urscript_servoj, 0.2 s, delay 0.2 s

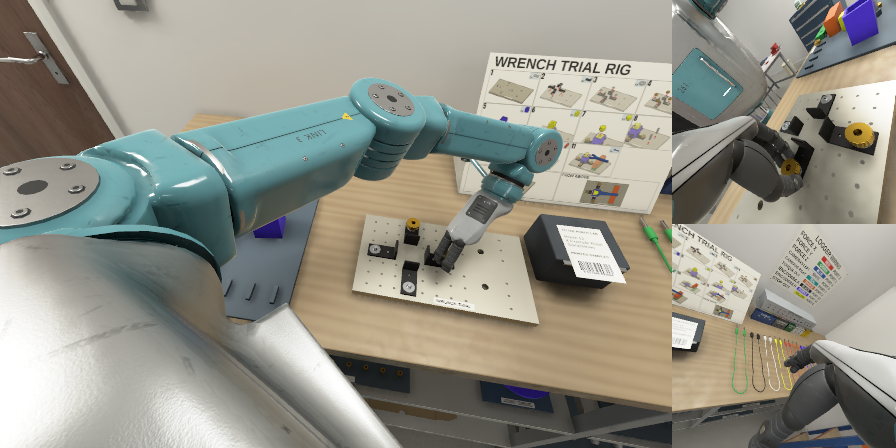R joints 145 50 -124 100 94 -65 46, 537 -279 345, 1 1 -100, 100 0 1, 96, tips 15 -12 123, 21 106 124, 4 106 125. L joints 86 12 -105 41 120 -105 -144, 481 171 39, -5 -1 -100, 99 14 -5, 22, tips 17 -28 124, 24 -65 125, 5 -65 125. Torso joints 346. Base. Head 50 50. Camera 105 59 518, 42 49 -76, 76 -65 0
servoj([2.5226, 0.8789, -2.1568, 1.7379, 1.6385, -1.1267, 0.8107]) # right
rq_move(0) # right
set_thumb([0.015, -0.012, 0.123]) # right
set_index([0.021, 0.106, 0.124]) # right
set_middle([0.004, 0.106, 0.125]) # right
servoj([1.5071, 0.2094, -1.8300, 0.7153, 2.1018, -1.8283, -2.5101]) # left
rq_move(197) # left
set_thumb([0.017, -0.028, 0.124]) # left
set_index([0.024, -0.065, 0.125]) # left
set_middle([0.005, -0.065, 0.125]) # left
set_torso([0.346])
set_base([0.000, 0.000, 0.0000])
set_head([0.8682, 0.8667])

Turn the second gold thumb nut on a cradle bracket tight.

servoj([2.5245, 0.8778, -2.1557, 1.7370, 1.6401, -1.1287, 0.8103]) # right
servoj([1.5322, 0.4187, -1.8021, 0.9551, 2.2683, -1.5759, -2.0661]) # left
rq_move(175) # left
set_thumb([0.016, -0.024, 0.124]) # left
set_index([0.024, -0.070, 0.125]) # left
set_middle([0.005, -0.068, 0.125]) # left
set_torso([0.345])
set_head([0.8661, 0.8662])
